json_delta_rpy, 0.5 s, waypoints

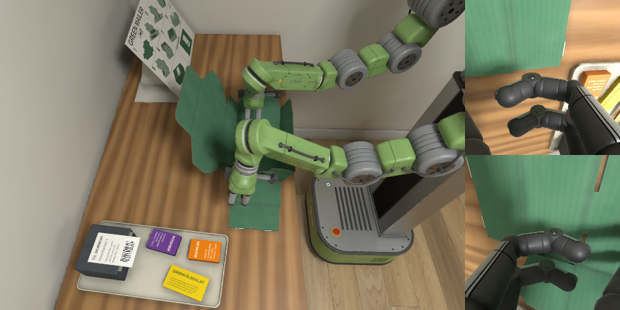R 573 -126 32, 2 -36 -93, 0 93 -36, 68, tips 18 25 94, 18 109 123, -18 106 126, -18 22 98. L 625 271 67, 16 22 -96, 3 97 23, 66, tips 18 -25 94, 18 -106 126, -18 -104 128, -18 -22 97. Base. Camera 625 634 867, 1 -55 -83, -100 -2 0

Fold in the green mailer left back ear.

{"right": {"position": {"x": -2.8, "y": -2.8, "z": -7.6}, "rotation": {"roll": -2.6, "pitch": 0.8, "yaw": -0.6}, "thumb": {"thumb_x": 0.0, "thumb_y": -0.2, "thumb_z": -0.2}, "index": {"index_x": 0.0, "index_y": 0.8, "index_z": -0.9}, "middle": {"middle_x": 0.0, "middle_y": -8.7, "middle_z": 7.7}, "ring": {"ring_x": 0.0, "ring_y": -0.1, "ring_z": 0.5}}, "left": {"position": {"x": 5.1, "y": -60.2, "z": -8.7}, "rotation": {"roll": 3.9, "pitch": 0.3, "yaw": 0.6}, "grip": 0.51, "thumb": {"thumb_x": -0.1, "thumb_y": -0.2, "thumb_z": 0.2}, "index": {"index_x": 0.0, "index_y": 1.1, "index_z": 1.0}, "middle": {"middle_x": 0.0, "middle_y": -2.8, "middle_z": -3.0}, "ring": {"ring_x": 0.0, "ring_y": 0.0, "ring_z": 0.9}}, "base": {"forward": 0.2, "left": 0.2, "turn_left": 0.0}}
